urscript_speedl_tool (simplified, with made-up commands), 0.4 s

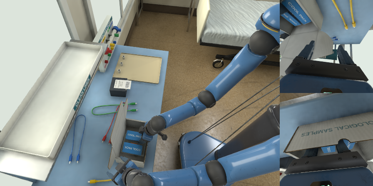R 15 969 373, -33 94 6, -18 0 -98, 55. L -101 822 176, -51 75 43, -64 0 -77, 76. Base. Camera 1860, 0 81 58, 100 -1 0

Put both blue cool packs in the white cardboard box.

right: speedl(in_tool([0.002, -0.002, 0.007, 0.00, 0.00, 0.00]), a=5)
right: rq_move(64)
left: speedl(in_tool([-0.001, 0.007, -0.002, 0.01, -0.02, 0.02]), a=5)
left: rq_move(50)
set_base([0.000, 0.000, 0.000])
